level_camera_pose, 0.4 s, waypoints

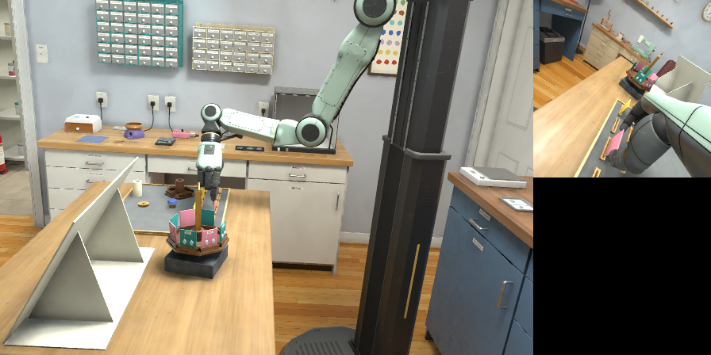R -138 519 1397, 4 100 0, -2 0 -100, 24, tips 20 26 149, 20 86 150, 8 53 87, -14 49 78. Base. Camera 601, 2 31 95, 100 -6 0
R466630599504600500498500400024t500500500i500500500m500500500r500500500 B500500500

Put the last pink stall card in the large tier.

R466624600505600500444503417021t500502500i500499500m500500499r500500499
